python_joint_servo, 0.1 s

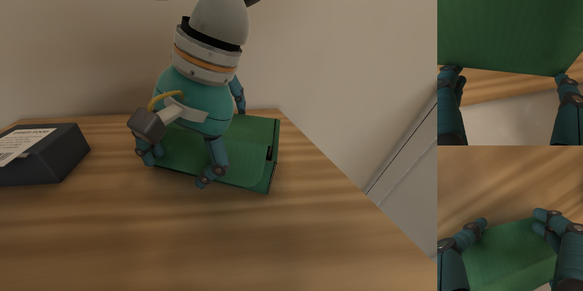R joints 101 27 -93 103 82 -51 19, 367 119 69, 4 34 -94, 14 93 34, 65, tips 0 -42 145, 12 40 147, -12 40 146. L joints 82 37 -66 80 64 -88 -29, 578 114 81, 23 11 -97, -5 99 11, 126, tips 0 75 145, 12 -74 147, -12 -74 147. Torso joints 472. Base. Head 12 35. Camera 194 18 241, 80 17 -57, 21 -98 0
right.servo_j([1.766, 0.465, -1.626, 1.799, 1.423, -0.891, 0.332])
right.gripper.move(0.065)
right.move_thumb(0.000, -0.042, 0.145)
right.move_index(0.012, 0.040, 0.147)
right.move_middle(-0.012, 0.040, 0.146)
left.servo_j([1.436, 0.641, -1.153, 1.390, 1.111, -1.533, -0.507])
left.gripper.move(0.126)
left.move_thumb(0.000, 0.075, 0.145)
left.move_index(0.012, -0.074, 0.147)
left.move_middle(-0.012, -0.074, 0.147)
torso.move(0.472)
base.move(0.000, 0.000, 0.000)
head.move(0.209, 0.610)

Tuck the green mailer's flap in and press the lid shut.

right.servo_j([1.768, 0.502, -1.600, 1.767, 1.482, -0.888, 0.193])
right.gripper.move(0.061)
right.move_thumb(0.000, -0.039, 0.145)
right.move_middle(-0.012, 0.040, 0.147)
left.servo_j([1.430, 0.645, -1.150, 1.399, 1.118, -1.527, -0.512])
left.gripper.move(0.118)
left.move_thumb(0.000, 0.072, 0.147)
left.move_middle(-0.012, -0.074, 0.146)
head.move(0.211, 0.610)
